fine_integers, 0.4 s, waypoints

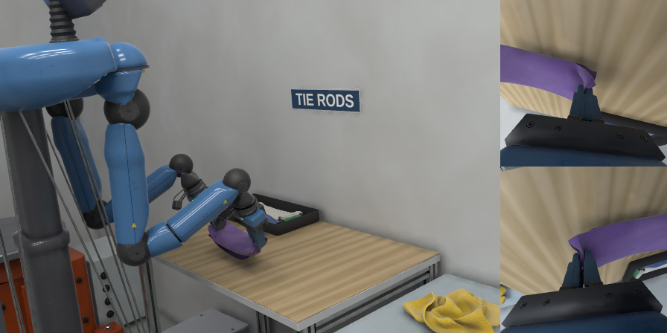R 407 -274 964, 37 17 -91, -2 98 17, 9. L 419 -38 969, 36 -18 -92, 11 98 -15, 3. Base. Camera -557 -1558 1544, 58 78 -22, 79 -61 -9
40730,-27392,96422,222,27505,2450,947,41874,-3815,96922,1157,27564,-2389,342,0,0,0

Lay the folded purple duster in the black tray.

48888,-13927,98424,-117,27493,2422,490,49517,9557,98732,903,27517,-2346,94,14,2,-1
